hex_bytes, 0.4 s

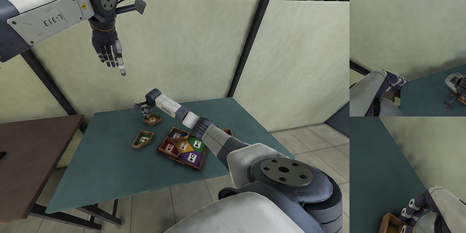R -191 537 615, 1 100 -2, -66 2 75, 0, tips 15 40 124, 24 53 125, 6 53 125, -10 40 63, -21 39 57. L -210 153 452, 0 100 0, 54 0 -84, 96, tips 15 12 123, 21 -106 124, 4 -106 125, -13 -107 122, -28 -104 102. Base. Camera 563, 0 66 75, 100 0 0

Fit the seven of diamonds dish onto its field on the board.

7F77996458007FA6F8FFF8008008007FF7F48048007F07F88017FF7E17F98047E4800800800800800800000800800800800800800800800800800800800800800800800800800
